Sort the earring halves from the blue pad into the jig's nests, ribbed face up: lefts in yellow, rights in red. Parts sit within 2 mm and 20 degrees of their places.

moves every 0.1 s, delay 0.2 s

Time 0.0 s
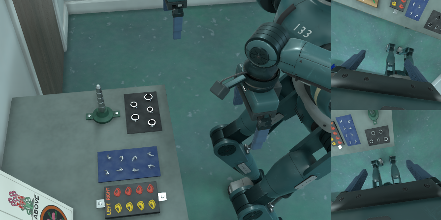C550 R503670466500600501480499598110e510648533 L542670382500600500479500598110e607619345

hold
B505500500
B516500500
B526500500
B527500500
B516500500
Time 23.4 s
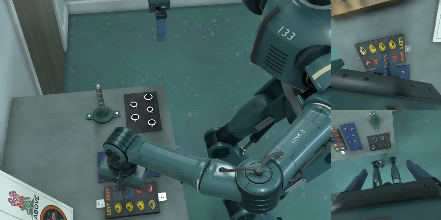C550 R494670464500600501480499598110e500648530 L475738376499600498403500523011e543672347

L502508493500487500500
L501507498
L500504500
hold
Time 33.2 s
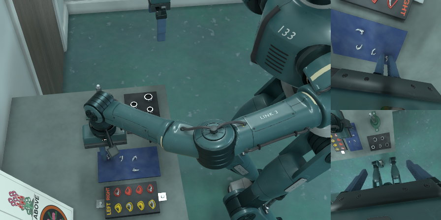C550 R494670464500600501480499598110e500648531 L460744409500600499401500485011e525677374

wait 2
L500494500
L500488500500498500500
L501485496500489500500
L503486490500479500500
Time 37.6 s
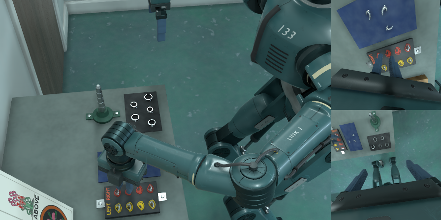C550 R494670464500600501480499598110e500648531 L474738383500600498587499450019e541672350

L509504525500533500500
L506507518500524499500
L503508510501513499500
L501507503
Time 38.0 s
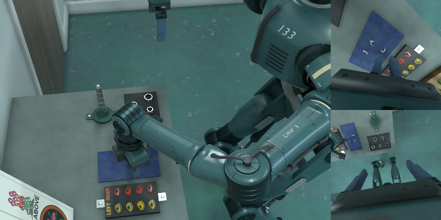C550 R494670464500600501480499598110e500648531 L478739396499600498544499410019e539672352

L500504500
hold
hold
hold
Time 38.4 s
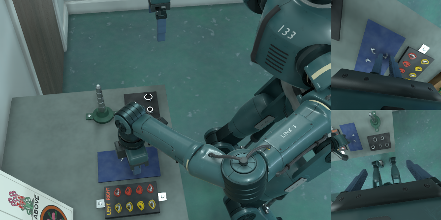C550 R494670464500600501480499598110e500648531 L479741399500600499533499406019e538674353

L500504499500499501500
L500507499
L500507500500499500500
L500504500
L500502500
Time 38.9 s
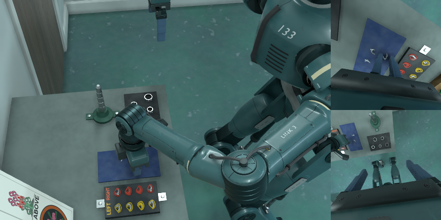C550 R494670464500600501480499598110e500648531 L479743399499600499534499406019e538674353

hold
L500501500500500500497
hold
L500501500500500500497
L500501500500500500497
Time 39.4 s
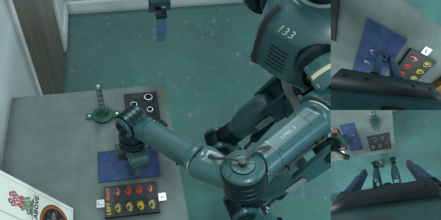C550 R494670464500600501480499598110e500648531 L479744399500600499535499406019e538675353

hold
L500501500500500500497
hold
L500501500500500500497
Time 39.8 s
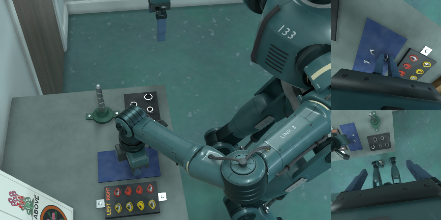C550 R494670464500600501480499598110e500648531 L479744399500600499535499406013e538675353

hold
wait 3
L500495500
L500488500500499500500
L500485496500490500500e501488497
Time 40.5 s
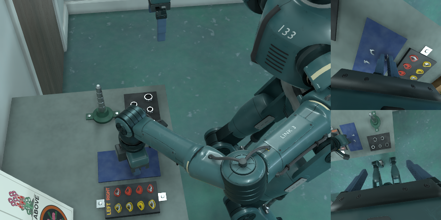C550 R494670464500600501480499598110e500648531 L479744399500600499535499406011e538675353

L502487492500480500500e503490495
L503492487500468500500
L503497483500458500500
L504500482500455500500
